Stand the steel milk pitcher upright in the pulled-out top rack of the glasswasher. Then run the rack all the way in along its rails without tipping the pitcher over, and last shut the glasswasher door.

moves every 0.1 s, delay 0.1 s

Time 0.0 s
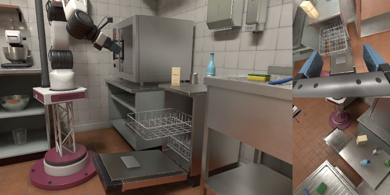C512 R462490499574551543542515410094e369356575

hold
R502500503
R505501506500499500500
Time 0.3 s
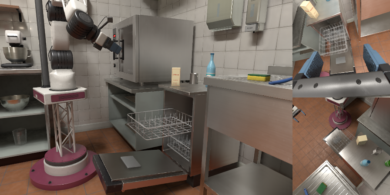C512 R462490499574551543542515410094e369356575

R511501514499498500500
R518502522499497501500
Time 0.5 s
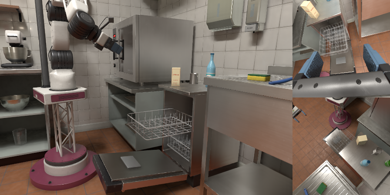C512 R464490501574551544543515411094e370355575

R525502531498497501500
R531503539498496501500
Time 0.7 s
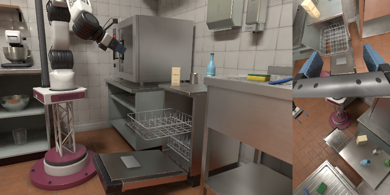C512 R468491506573552545544514412094e371355577

R534503543497495501500
R535503543497494501500
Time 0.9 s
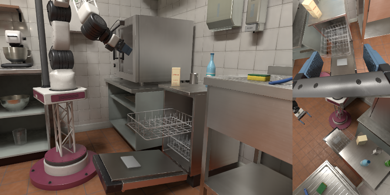C512 R475492515571553546547513413094e373355580

R535503543498495500500
R535503544498495500500
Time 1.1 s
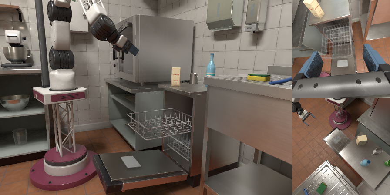C512 R482492524569555548551511414094e376354584

R535503544498495501500
R535503544498494501500
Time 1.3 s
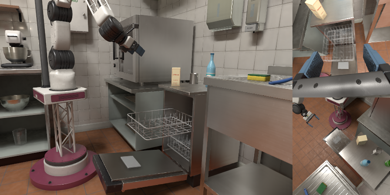C512 R490493533567556549554510416094e379354587

R535503544497494501500
R535503544497495501500
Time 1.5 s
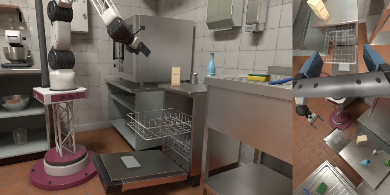C512 R497494543564557551557509418094e382354590

R535503543498495501500
R535504543498495501500
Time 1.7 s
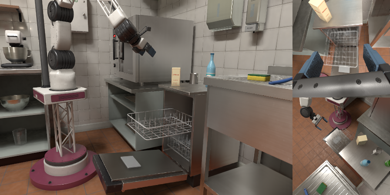C512 R505494552562559552560508420094e385354593

R535503543498495501500
R535503544498495500500
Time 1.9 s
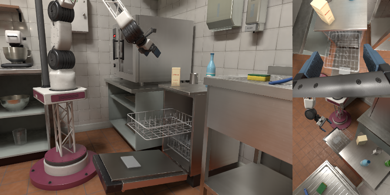C512 R512495561559561553563507423094e389355596

R535503544498495500500
R535503543497495501500
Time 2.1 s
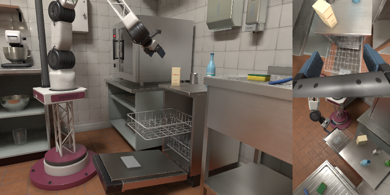C512 R518496568557561554565506424094e393356599

R535503543497495501500
R535503543498495501500
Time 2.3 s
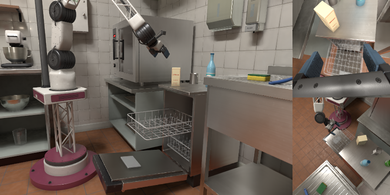C512 R527497579554563555568505427094e397357601

R535503543498494501500
R535504543498494501500
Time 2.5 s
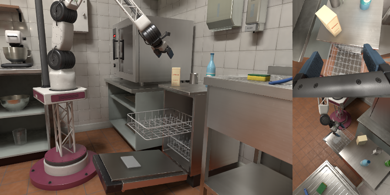C512 R533497586552564556570505429094e402358604

R536503544497495500500
R535504544497495500500
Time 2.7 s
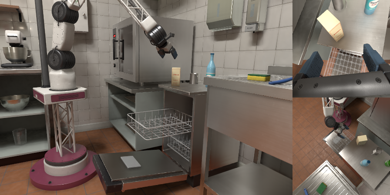C512 R542498598548566557574504433094e407360607

R535503543498495501500
R535504543498495501500
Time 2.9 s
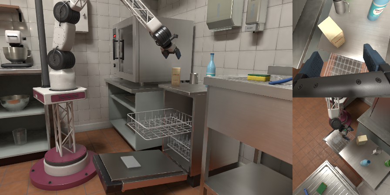C512 R550499607546568558577503436094e412362610

R535504543498495501500
R535505543498495500500
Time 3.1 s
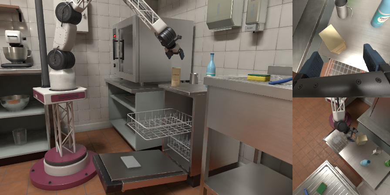C512 R557500616543569558579502439094e417364613

R536506542498495500500
R536508542497495501500
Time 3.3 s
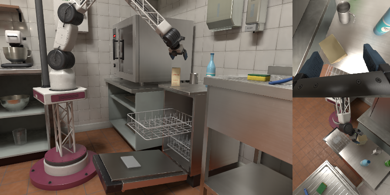C512 R565501625541570559581502441094e423366616

R536509542497495501500
R536511541498495501500
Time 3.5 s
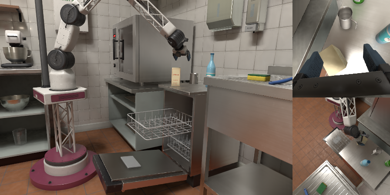C512 R572502634538572558583501445094e429370619

R536515539498495501500
R536519537498495500500
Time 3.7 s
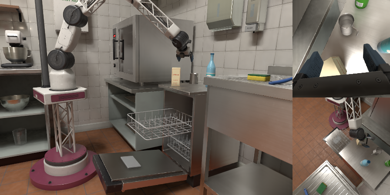C512 R580505643535573559585501448094e436374623

R536522537498494500500
R535524535498495501500
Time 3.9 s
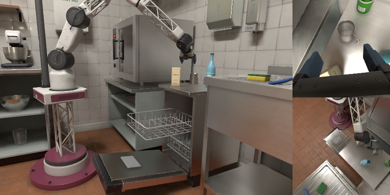C512 R588509650533574559587500451094e443379626

R532523532498496501500
R528520526498496500500
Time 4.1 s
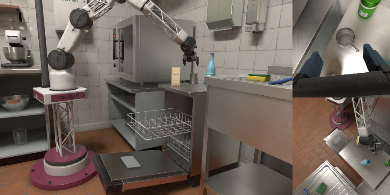C512 R593513656530575559589501454094e451385630

R521515519498497500500
R513509512499498500500
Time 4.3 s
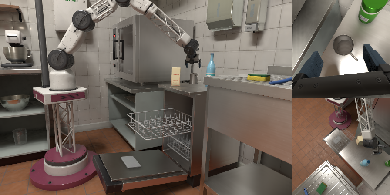C512 R601518663527576558590500457094e457391633

R507503507
R502502502
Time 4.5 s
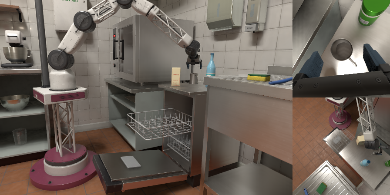C512 R603520665527577558591500458094e459394634

hold
hold
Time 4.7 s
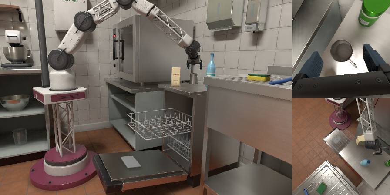C512 R603520665527577558591500458094e460394634

R500500500
R501503502500501500500
R501506504500502500500
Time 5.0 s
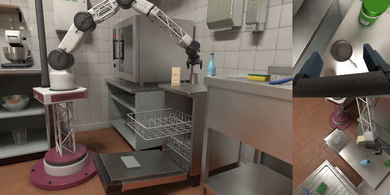C512 R603520665527577558591500458094e460394634

R502512508500504500500
R503517510500506500500
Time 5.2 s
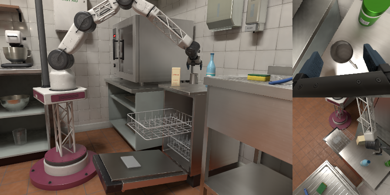C512 R603522666528577558590500456094e460395635

R503522510500505500500
R502521508500504500500
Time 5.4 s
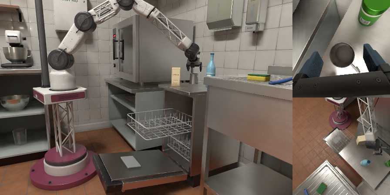C512 R604526669530577557588500452094e461396636

R502521506500503500500
R501519504500502500460
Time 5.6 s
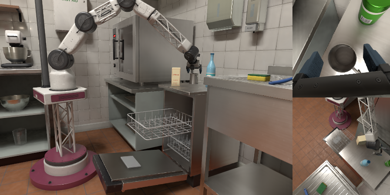C512 R604530670532577556587500450094e463398637

R501516502500501500460
R501510501500500500460
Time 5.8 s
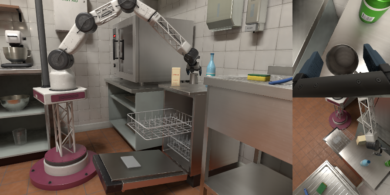C512 R605534671532577555586500449094e464400638

R500505500
R500502500500500500460
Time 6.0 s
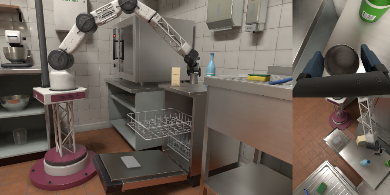C512 R605536671532577555586500449076e465402638

R500500500500500500460
R500500500500500500490
